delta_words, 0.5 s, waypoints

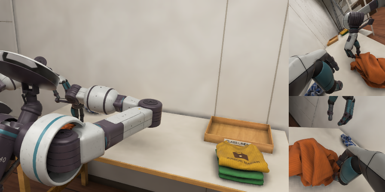R -387 638 1467, 0 100 1, -2 -1 100, 6, tips 22 43 153, 30 69 155, 6 70 154. L -522 520 1630, 17 98 -2, -97 18 15, 40, tips 21 -28 153, 30 -88 155, 6 -88 155. Base. Camera 1487, 1 30 96, 100 -3 0

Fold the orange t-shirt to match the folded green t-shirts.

R close 6t499508500i500491499m500490500 L right 0 cw 1 close 1t500500500m500500500 B500500500
